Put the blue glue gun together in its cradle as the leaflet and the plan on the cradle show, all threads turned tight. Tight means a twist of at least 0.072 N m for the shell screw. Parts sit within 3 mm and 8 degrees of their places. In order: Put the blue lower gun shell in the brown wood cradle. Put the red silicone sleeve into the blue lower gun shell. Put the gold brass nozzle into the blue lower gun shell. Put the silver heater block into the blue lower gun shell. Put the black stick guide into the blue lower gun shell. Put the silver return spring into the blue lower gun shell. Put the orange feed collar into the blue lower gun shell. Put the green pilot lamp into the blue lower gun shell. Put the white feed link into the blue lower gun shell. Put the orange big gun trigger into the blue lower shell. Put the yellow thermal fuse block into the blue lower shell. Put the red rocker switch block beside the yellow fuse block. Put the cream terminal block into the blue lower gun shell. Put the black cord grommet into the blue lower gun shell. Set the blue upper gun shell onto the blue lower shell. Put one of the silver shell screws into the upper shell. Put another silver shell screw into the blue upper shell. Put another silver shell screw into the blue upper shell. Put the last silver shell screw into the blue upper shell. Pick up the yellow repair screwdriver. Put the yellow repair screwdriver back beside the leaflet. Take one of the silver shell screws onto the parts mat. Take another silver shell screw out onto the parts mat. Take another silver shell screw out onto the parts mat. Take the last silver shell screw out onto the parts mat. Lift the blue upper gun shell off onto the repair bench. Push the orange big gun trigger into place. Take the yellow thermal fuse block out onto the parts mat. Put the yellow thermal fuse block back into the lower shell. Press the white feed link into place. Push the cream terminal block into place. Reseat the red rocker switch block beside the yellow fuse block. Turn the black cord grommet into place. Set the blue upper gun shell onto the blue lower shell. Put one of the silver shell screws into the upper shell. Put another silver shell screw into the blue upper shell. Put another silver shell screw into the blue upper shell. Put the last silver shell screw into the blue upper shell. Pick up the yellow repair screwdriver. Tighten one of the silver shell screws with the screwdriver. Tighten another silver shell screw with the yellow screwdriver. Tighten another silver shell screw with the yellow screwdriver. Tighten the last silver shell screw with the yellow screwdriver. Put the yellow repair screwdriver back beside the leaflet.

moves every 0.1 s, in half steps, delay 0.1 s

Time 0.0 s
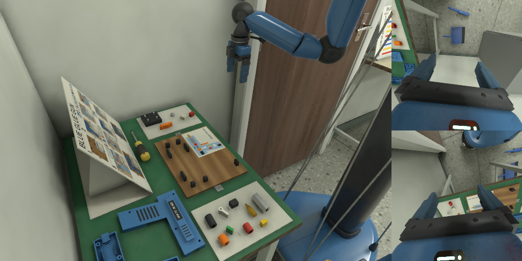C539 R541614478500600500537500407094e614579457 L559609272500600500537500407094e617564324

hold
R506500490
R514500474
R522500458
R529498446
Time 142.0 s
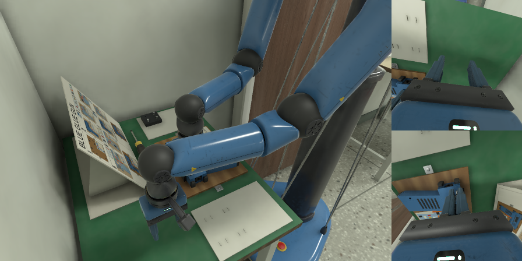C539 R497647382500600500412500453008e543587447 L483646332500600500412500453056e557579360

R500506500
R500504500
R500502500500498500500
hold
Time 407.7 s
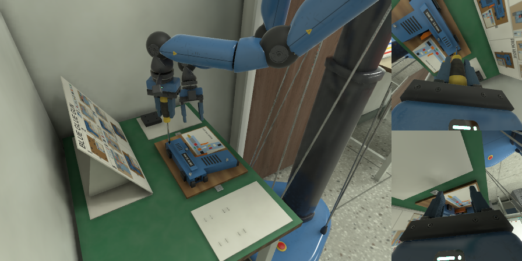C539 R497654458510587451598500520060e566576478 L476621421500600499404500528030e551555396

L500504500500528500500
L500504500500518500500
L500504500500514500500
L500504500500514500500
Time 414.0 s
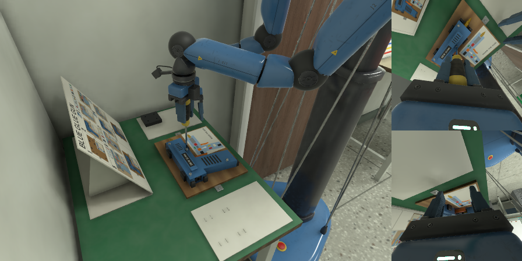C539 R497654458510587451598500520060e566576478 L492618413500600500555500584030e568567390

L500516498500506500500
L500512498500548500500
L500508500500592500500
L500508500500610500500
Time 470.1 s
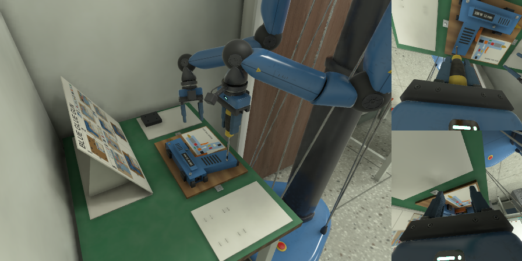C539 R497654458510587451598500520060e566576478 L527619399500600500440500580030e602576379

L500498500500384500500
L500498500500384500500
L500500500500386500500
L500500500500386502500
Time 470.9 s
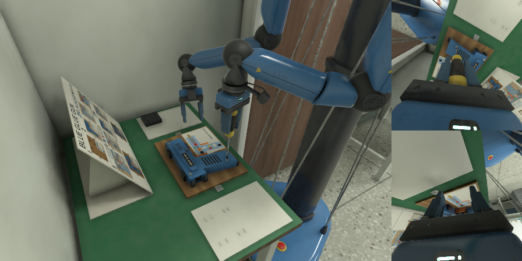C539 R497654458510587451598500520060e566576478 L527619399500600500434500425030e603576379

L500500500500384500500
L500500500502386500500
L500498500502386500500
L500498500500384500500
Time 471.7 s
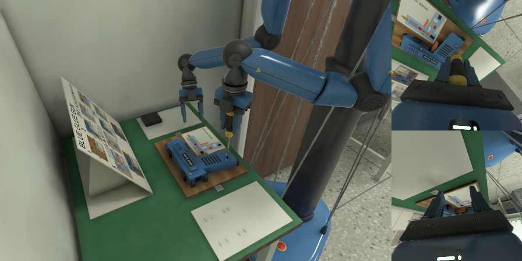C539 R497654458510587451598500520060e566576478 L526619399500600500587500451030e602576379

L500500500500394500500
L500508500500434502500
L500514500500484502500
L502510500500544500500
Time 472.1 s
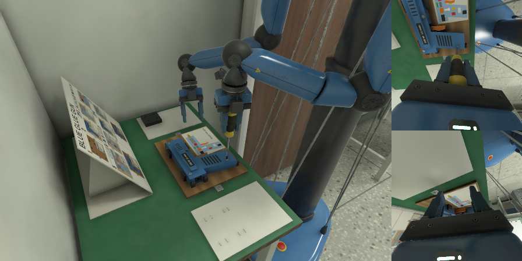C539 R497654458510587451598500520060e566576478 L526620399500600500598500520030e603576379

L500508500500594500500
L500506500500614500500
L500506500500618500500
L500506500500616500500
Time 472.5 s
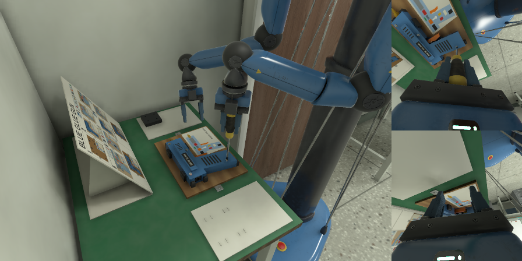C539 R497654458510587451598500520060e566576478 L527621399499600500594500465030e603576379

L500506500500618500500
L500506500500618500500
L500506500500618500500
L500506500500618500500
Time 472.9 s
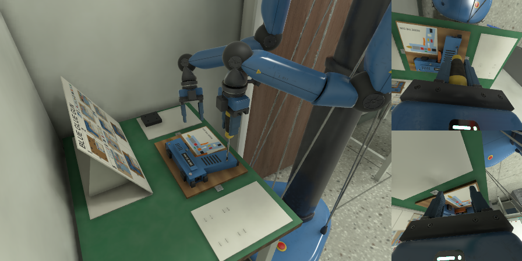C539 R497654458510587451598500520060e566576478 L527621399499600500532500405030e603576379

L500506500500618500500
L500506500500618500500
L500506500500618500500
L500506500500616500500
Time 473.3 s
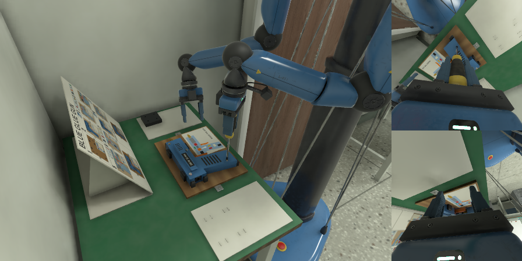C539 R497654458510587451598500520060e566576478 L527621399500600500446500416030e603576379

L500506500500618500500
L500506500500618500500
L500506500500616500500
L500506500500616500500
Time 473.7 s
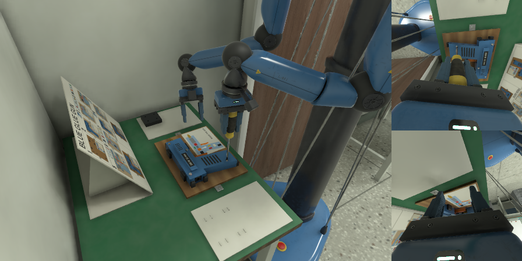C539 R497654458510587451598500520060e566576478 L527621399500600500401500489030e603576379

L502506500500618500500
L502506500500618500500
L500506500500618500500
L500506500500618500500
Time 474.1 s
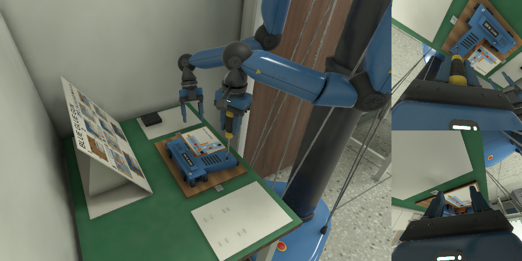C539 R497654458510587451598500520060e566576478 L527621400500600500428500569030e603576379

L500506500500610500500
L500506500502570500500
hold
hold
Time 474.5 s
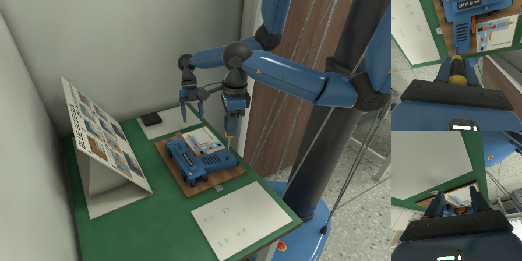C539 R497654458510587451598500520060e566576478 L527621399500600500493500600030e603576379

hold
L500498500
L500492500500494500500
L500492500500452500500
L500496500500408500500
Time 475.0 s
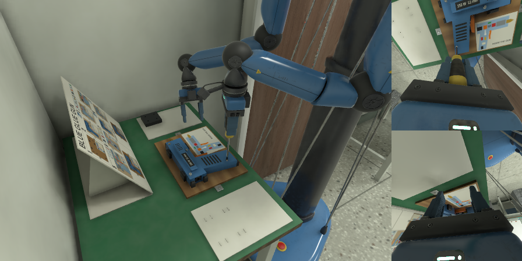C539 R497654458510587451598500520060e566576478 L527620399500600500492500600030e603576379

L502498500500388500500
L502498500500386500500
L500498500500386500500
L500500500500386500500
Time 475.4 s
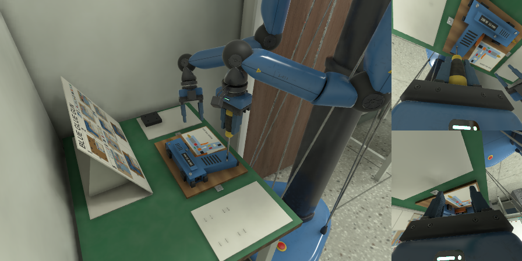C539 R497654458510587451598500520060e566576478 L527620399500600500424500565030e603576379

L500500502500384500500
L500500502500384500500
L500498500500384500500
L500498500500384500500
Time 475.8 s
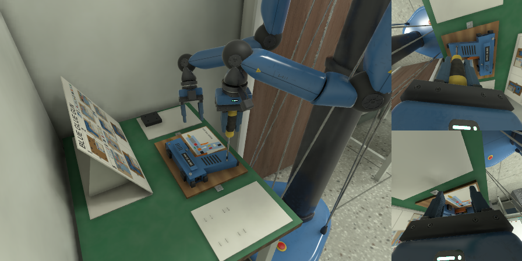C539 R497654458510587451598500520060e566576478 L527620400500600500402500482030e603576379

L500500500500386500500
L500500500500386500500
L500498500500384502500
L500498500500384502500
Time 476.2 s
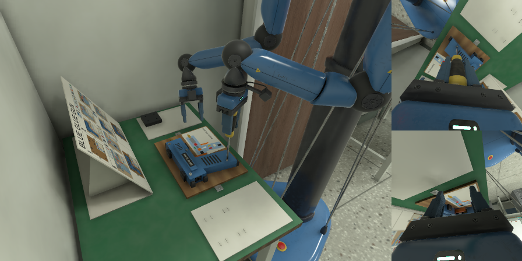C539 R497654458510587451598500520060e566576478 L527620400500600500452500412030e602576379

L500500500502384500500
L500500500502384500500
L500500500500384500500
L500498500500386500500
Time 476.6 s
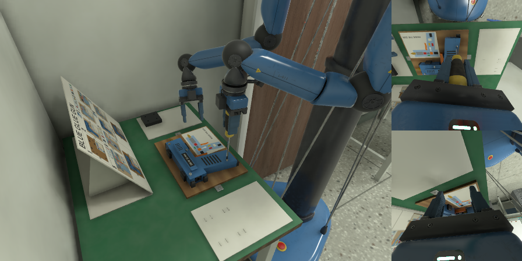C539 R497654458510587451598500520060e566576478 L526620400500600500538500408030e602576379

L500498500500386500500
L500500500500384500500
L502500500500384500500
L502500500502392502500
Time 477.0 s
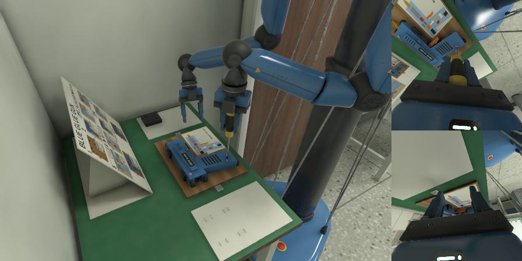C539 R497654458510587451598500520060e566576478 L526620399500600500596500471030e602576379

L500506500500434502500
L500512498500486500500
L500508500500546500500
L500508500500594500500
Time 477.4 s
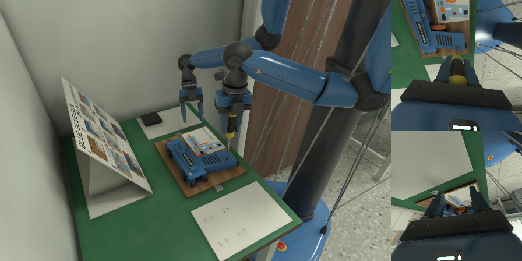C539 R497654458510587451598500520060e566576478 L526620399500600500598500520030e603576379

L500506500500612500500
L500506500500616500500
L500506500500618500500
L500506500500618500500
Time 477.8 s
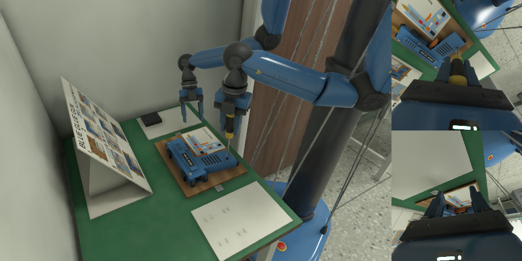C539 R497654458510587451598500520060e566576478 L527621399500600500584500445030e603576379

L500506500500618500500
L500506500500618500500
L500506500500616500500
L500506500500616500500
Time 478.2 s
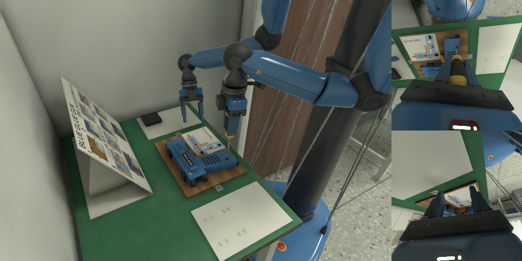C539 R497654458510587451598500520060e566576478 L527621399500600500510500400030e603576379

L500506500500618500500
L500506500500618500500
L500506500500618500500
L500506500500618500500
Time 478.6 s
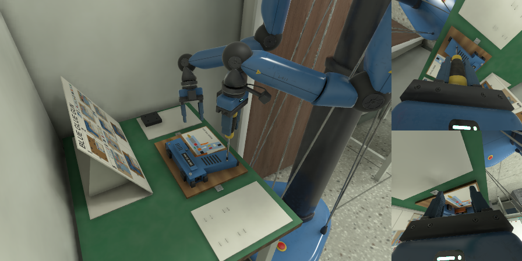C539 R497654458510587451598500520060e566576478 L527621400500600500429500429030e603576379

L500506500500618500500
L502506500500618500500
L502506500500618500500
L500506500500618500500
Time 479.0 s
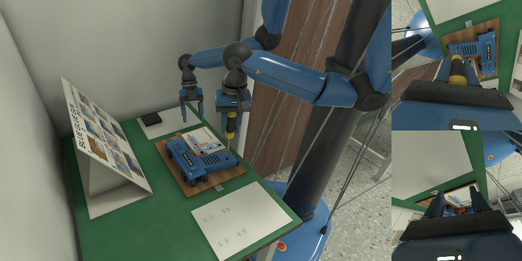C539 R497654458510587451598500520060e566576478 L527621400500600500401500511030e603576379

L500506500500616500500
L500506498500616500500
L500506498500618500500
L500506500500610500500
